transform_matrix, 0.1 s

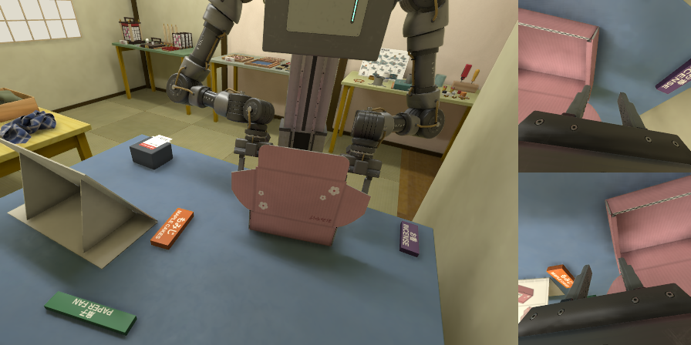R 359 -160 121, 41 -3 -91, 7 100 0, 49. L 381 150 122, 38 -4 -92, 10 100 0, 50. Base. Camera 1018 -50 586, -83 -10 -55, -16 99 6
right matrix: -0.910 0.069 0.408 0.359 0.064 0.998 -0.025 -0.160 -0.409 0.003 -0.913 0.121; gripper: 0.049
left matrix: -0.919 0.098 0.382 0.381 0.088 0.995 -0.041 0.150 -0.384 -0.004 -0.923 0.122; gripper: 0.050
base: 0.000 0.000 0.000

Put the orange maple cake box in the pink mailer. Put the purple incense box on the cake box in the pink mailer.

right matrix: -0.921 0.078 0.383 0.363 0.074 0.997 -0.024 -0.205 -0.383 0.006 -0.924 0.123; gripper: 0.061
left matrix: -0.937 0.141 0.320 0.384 0.135 0.990 -0.041 0.201 -0.322 0.005 -0.947 0.121; gripper: 0.071
